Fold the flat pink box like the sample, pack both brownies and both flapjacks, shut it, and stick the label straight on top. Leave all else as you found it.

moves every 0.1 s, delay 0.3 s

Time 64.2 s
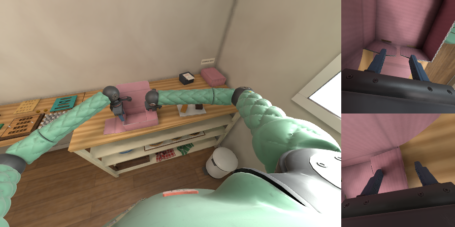C550 R465662397489589544597500524074e597604365 L412661376500600500524501403054e337617275 E485549

R499519499e494510497
R500514499500500500492
R501507499
R503501500500500500486
R505498501
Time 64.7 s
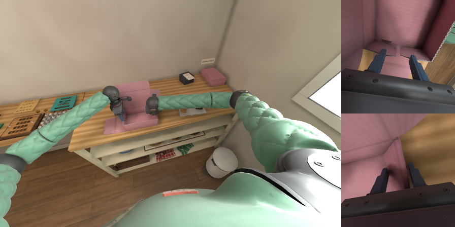C550 R465672397489589544597500524046e596608363 L412661376500600500524501403054e337617275 E485549

R505497501500500499490
R507496501500500499490
R507497501500500499490
R507498501501500498490
R505498501501500498490
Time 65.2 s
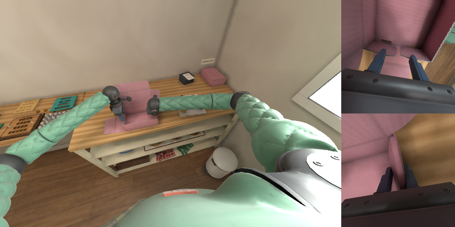C550 R466674397488589544597501524026e597609362 L412661376500600500524500403054e337617275 E485549

R503498500500500499492
hold
hold
hold
R501498499500500499497
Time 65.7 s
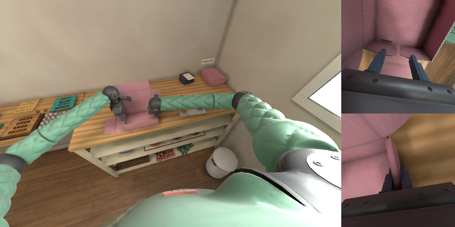C550 R468673397488589544597501524012e599608362 L412661376500600500524500403054e337617275 E485549

R501499499
R501504499
R501509500
R501510500
R501513500500501499500
R501515499
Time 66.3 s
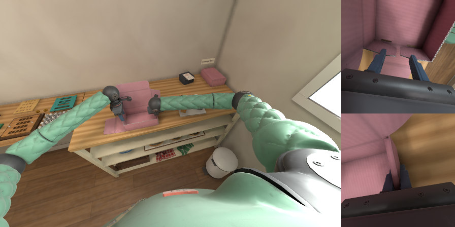C550 R468674397488589544597501525010e599608362 L412661376500600500524500403054e337617275 E485549

R500514500e495504500
R500513500
R500512500
hold
hold
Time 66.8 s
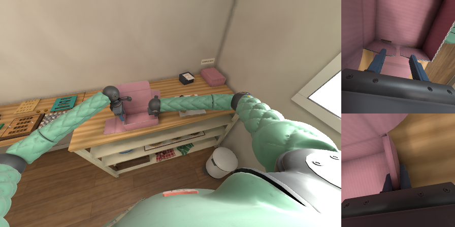C550 R468676398489589544597500524010e598609362 L412661377500600500524500403054e337617276 E485549

hold
hold
R500507500502500501497 L501498499
R500503500502500501495 L501490499
R500499500 L501483499
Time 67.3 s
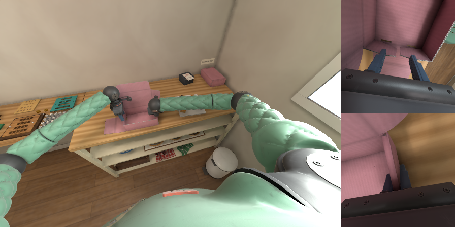C550 R468676398490590543597500524009e597609363 L412661377500600500524500403054e337617276 E485549

R500496500 L500479497501498500492
L496485487505491497500
R501496498 L492493476510482494482
L488497469512477493500
L487497470512476493490
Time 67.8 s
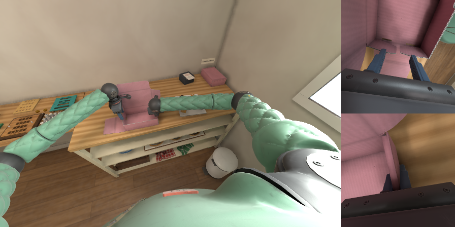C550 R468676397489589543597500524009e599609361 L412656375500600500525500403056e337615275 E485549

L486499471512475492500
L487499472512475492491
L487499472512476493500
L488499472513476493493
R502499500500500500500 L488502475513475493500
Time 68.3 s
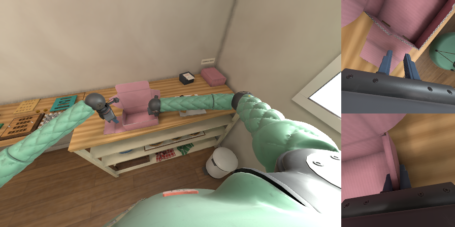C550 R468675397489589545597500524009e599609362 L407654363507598520558512419028e327617250 E485549

L489506479512476492497
L489511483512476492500
L489515486513475493500
R501499500499500503500 L491518490513475493500
R501499500499500505500 L492520492512476493493
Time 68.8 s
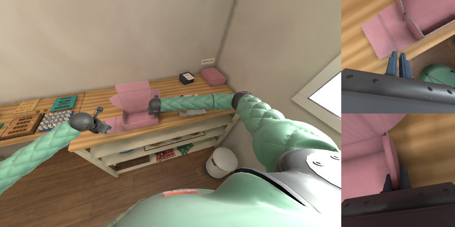C550 R469675397489589544597500524009e599609362 L399655349505588547591516462007e321616223 E485549

R502499499499500506500 L491524494512475493500
R502499499499500507500 L491525496512477493500
R501498499498500507500 L494526501509484495500
R501498500498500506500 L496525507504492498500
R501499499499500504500 L496515514501497500500
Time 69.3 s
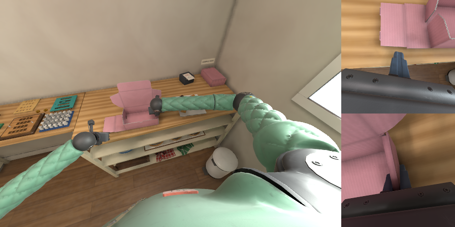C550 R469675398485589543597505524009e602609361 L393666344490576565599506509000e326625206 E485549

R501499499 L496504518e504508517
L496499519
L496498518
R501499499501500498500 L499498510
R501500499501500496500
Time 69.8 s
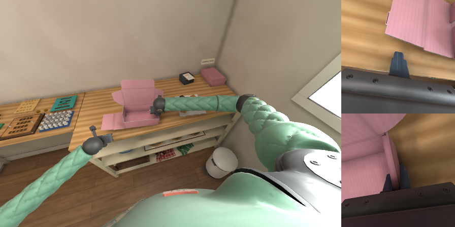C550 R469675398477588541596513524009e605611359 L390676349483571569597500524000e333635204 E485549

R500500498501500495500e486497507
R500500499502500494500 L501497499
R500500500502500494500 L499484499
R501501499501500495500 L498470499500500500510
R501500499501499496500 L502461501500500500506
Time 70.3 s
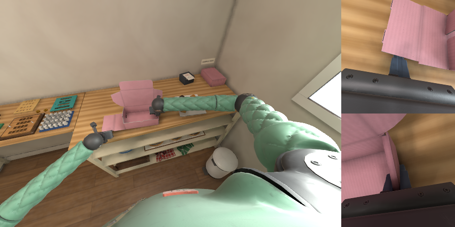C550 R469676397482589542597508524009e603610360 L389676354483571569597500524000e333636208 E485549

L509460504499500500519
L514460508496500499500e499500531
L516464512493500498529e502502541
R500499499502498499500 L515470519490500498500
L514476525488500497523
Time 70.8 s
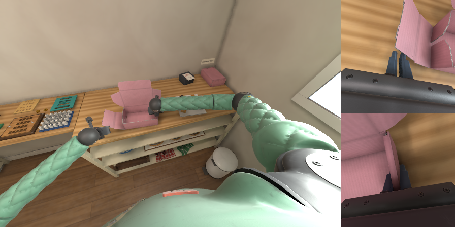C550 R469676398488590543597502523009e600609362 L390662354483571568597500524009e331632211 E485549

L513481531488500497500
L511487534488500497517
R500499498503496500494 L510492534490500497500
R499499497503496501494 L509496533493499498500
R499499497503495502493 L514500527496499499500
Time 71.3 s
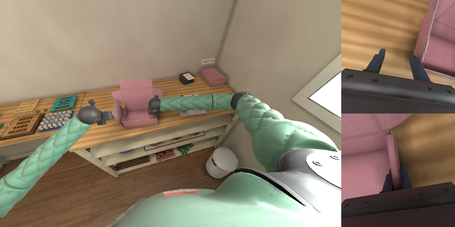C550 R469676398491590542598500521011e598609362 L396647365486583554597500524058e334634236 E485549

R498499497503494502493 L522504521
R497499497503494503492 L528512515
R495499496503494504492 L531519511
L525521507
L520525504
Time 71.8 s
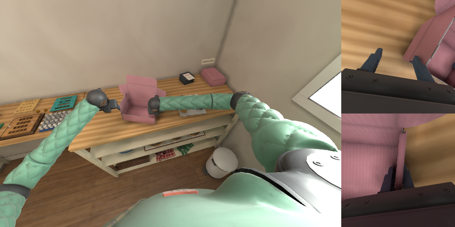C550 R470676398494591542598497519016e598609362 L401645380488588545597501523070e342637255 E485549

L514527502
L510529501500500500496e510509500
L506527500e507507499
L502524500500499500488e506507498
L501521500
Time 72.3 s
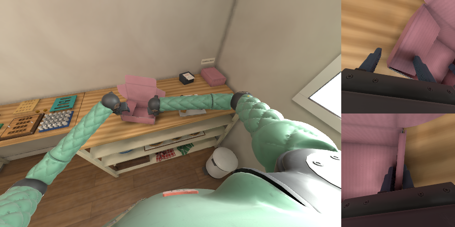C550 R468676397491590542598500522016e598609361 L412655383489589544597500524075e350643259 E485549

L502520500500500501486
L503519500
R500499499502498502500 L503517500500500500490
L502511500
L502505500500500501490
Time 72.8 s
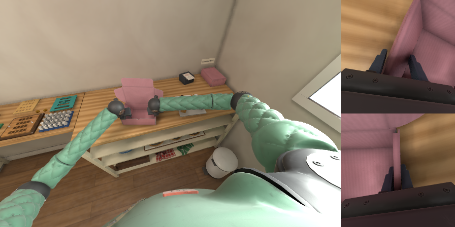C550 R468676397491590543597499523013e598609362 L414669384489589544597500524047e353647256 E485549

L500502500500499501490
L499501500500499501490
L497500499500499501490
L495499499500499502490
L495499499499498502490
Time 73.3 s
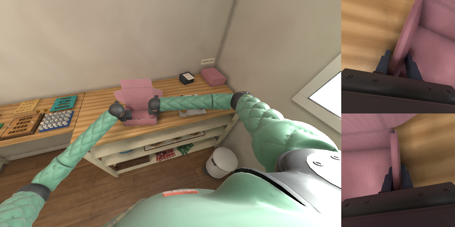C550 R469676398493590543598498521014e598609362 L414674384490589544597499523034e353648255 E485549

L496499499499498503490
L497500500499498503490
L498501500498498503490
L498501500498497503490
L498501500498497503490
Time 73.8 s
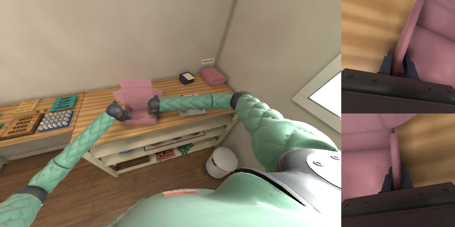C550 R468676398492590543598498522013e597609362 L412673383492589546597497522024e351647253 E485549

L498502500497497503490
L499502500497497504490
L499502500497497504496
hold
L500502500497497503492
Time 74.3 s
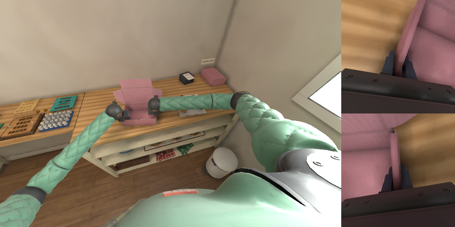C550 R469676398492590543598498522013e597609362 L412672383493588546598497522019e351647252 E485549

L500501501498498503491
L500500500498498503491
L501501500498498502492
hold
hold
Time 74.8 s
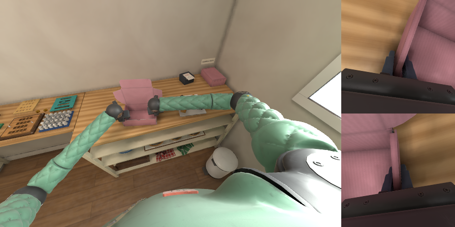C550 R469676398492590543598498522013e597609362 L411673383491588546597498522017e351647252 E485549

L502500500499498502495
hold
L501501501
L501505501
L501510501
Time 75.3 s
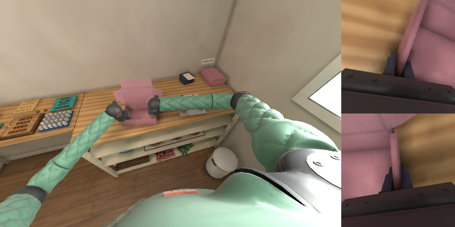C550 R469676398492590543598498522013e598609362 L411673383492589545597498522013e351647252 E485549

L501512501499497503500
L501514501
L502516501
L502518500
L501516500
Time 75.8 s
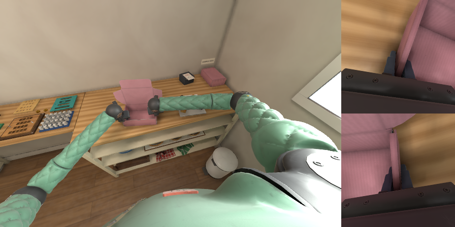C550 R469676398493590543598498521013e597609363 L411674383492589545598497522014e351647253 E485549

hold
hold
hold
R498499498502497503517 L501512500501497504517
hold
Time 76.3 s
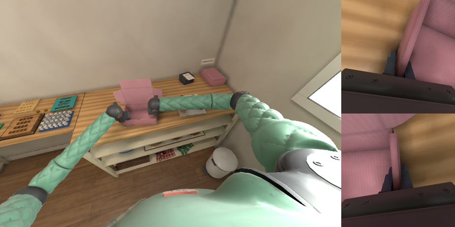C550 R469676398493590543598498521013e597609363 L411676384493590544598497522013e351648253 E485549

hold
hold
R501499498 L502509500
R502488492 L504497495
R504473486e506490502 L506482487e497497499
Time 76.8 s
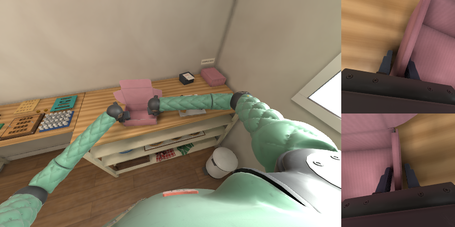C550 R468676398491590543597499523030e597609363 L411676384492590543598498522030e351648253 E485549

R505461481e507485504 L507467482
R506457478e506485504 L505456480
R506460479e504487504 L501454482501505500500
R506465484500500500518e504488504 L496456487501512498500
R517479495497499499500e514488499 L489463498502520497500
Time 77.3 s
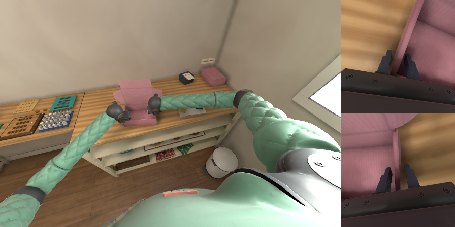C550 R469667392489589544597500524030e601605362 L413670378489589543597500524030e350646251 E485549

R533491507494498498536e528487493 L483470506503527496500
R549497518492497497500e541482488 L480474510503530496500
R556499523491496497518e543481485 L482476510503529496500
R557499529491496497500e540481484 L482475510503529496500
R555501534492496497500e533485485 L482476511503529496500
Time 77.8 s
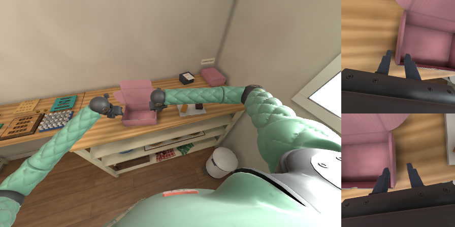C550 R478652388490591540597500525051e610598362 L409649375505588547600496496030e338635248 E485549

R552502537492497497500e526486488 L482478514503529496500
R551503538492497497500e520486491 L483481517503529495500
R551502539492497497500 L484482522503530495500
R552502538492497497500 L486484526503530496500
R551502537492497497500 L488485530503529496500
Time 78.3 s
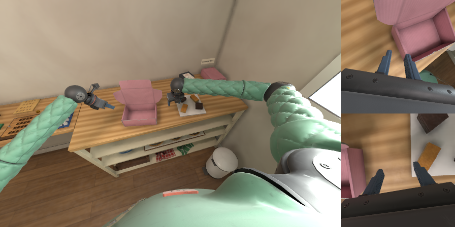C550 R506653405493597525595499532069e631588354 L399637381536584540583491445030e327621247 E485549

R552502537492497497500 L488486532503529495500
R552501538493496497500e500493502 L487488533503530495500
R549501537493496497500e496494505 L489491531503528496500
R538509528495498498500e491501507 L501502522503521497500
R525518516496499498500 L513515512502512498500
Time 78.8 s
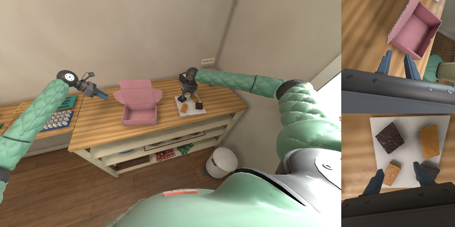C550 R534655425497600509592499538069e639582349 L390629396560578517540489409030e332617266 E485549

R511514506 L513514502501505500500
L505505499
L499499498
hold
hold
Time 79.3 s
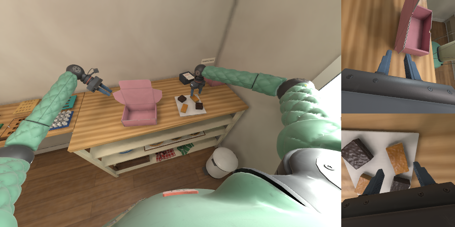C550 R551661438500600499591500542069e639581348 L392632406567574498508491401030e341615281 E485549

hold
L499500499
R499499499 L498500498
hold
L498498498
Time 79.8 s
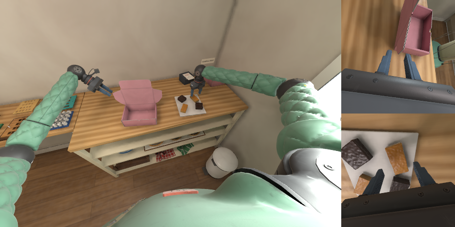C550 R551661438500600500591500542069e639581349 L392633406567574499508491401030e341616282 E485549

hold
R499498499
R499502500500499500494
R499513503500497500500
R499524504500496500500
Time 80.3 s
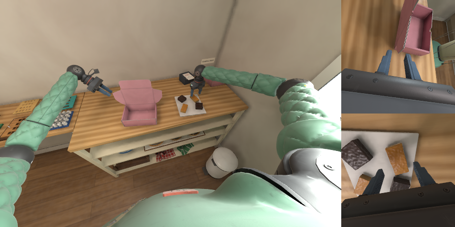C550 R551661438500600500591500542069e639581349 L391633406567574499508491401030e341615282 E485549

R499529502
R500525500
R499512499
hold
R500498498
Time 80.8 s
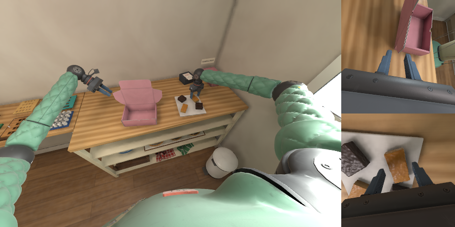C550 R551671440500600500589500546063e636585350 L391633406567574499508491401030e341615282 E485549

R500498498500500500479
hold
hold
hold
hold
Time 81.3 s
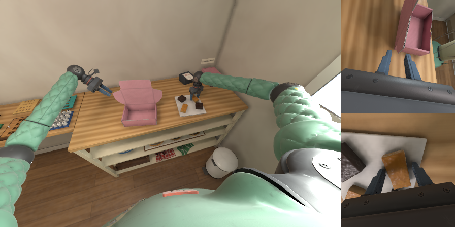C550 R551674440500600500589500546060e635587350 L391633406567574499508491401030e341616282 E485549

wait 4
R500498498
hold
hold
R500481499
R499463498e499487505
R495452495501499500500
R489453490501496500500
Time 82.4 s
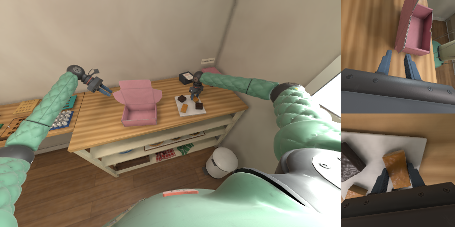C550 R551674440500600500589500546043e635587349 L391633406567574499508491401030e341615282 E485549

R473465477500489500500
R459480465499483500500
R451491459500479500500e483503512
R448496456500478500500e480504514
R448498455500478500500e477507515
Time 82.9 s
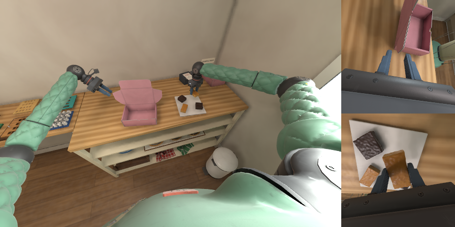C550 R545654435500600501585500553043e638579349 L391632406567574499508491401030e341615282 E485549

R448499455500478500500e474509516
R448499454499478500500e471509517
R449499455499479500500e468510518
R446499457500479500500e462511520
R446499462500481500500e458510521
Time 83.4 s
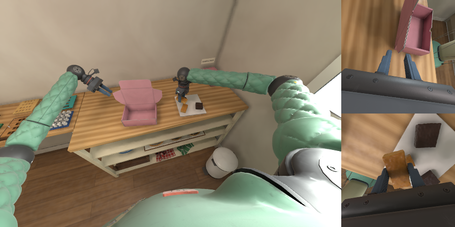C550 R519652412500600501558499582043e631581354 L391633406567574499508491401030e341615282 E485549

R442499467500483500500e451511522
R439499474500485500500e445512522
R436500481499487500500e439511522
R434501486499489501500e435509520
R433501488500490501500e433509517
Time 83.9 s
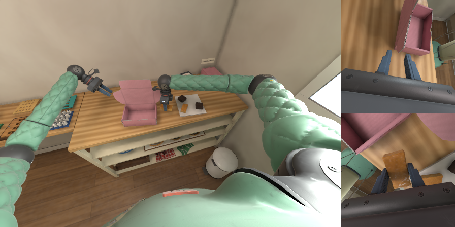C550 R487653390500600501522499598043e613585364 L391633406567574499508491401030e342616282 E485549

R434500489501491500500e431507514
R435500489501491500500e431508510
R437500491500492501500e434507506
R447504492500493501500e443507502
R459507493500494501500e454506500
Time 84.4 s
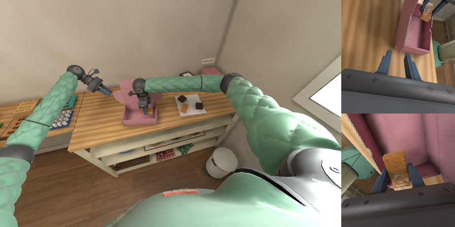C550 R451654383501600500502500600043e580589373 L391633406567574499508491401030e342615282 E485549

R479505496e473505499
Re488504499
L502498499500500500500
L502498499
hold
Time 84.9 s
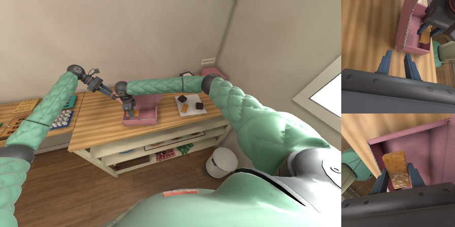C550 R430657380500600500492500600043e557591375 L392633406567574499508491401030e343615282 E485549

hold
hold
hold
hold
R503510500
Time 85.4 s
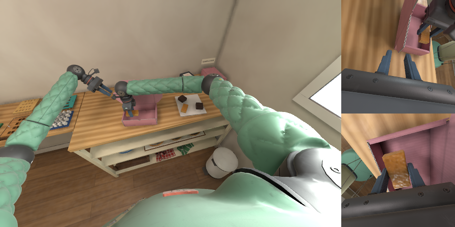C550 R430657380500600500492500600043e556591375 L392633406567574499508491401030e342615282 E485549

R503523500
R502529499
R501527500
R501526499501499500500
R501524499
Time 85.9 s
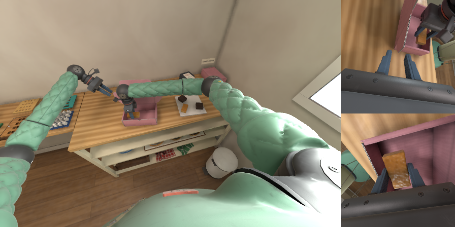C550 R430663380500600500492500600043e556593374 L392633406567574499508491401030e342615282 E485549

R501517500
R501508499500500500510
R502502499
hold
hold
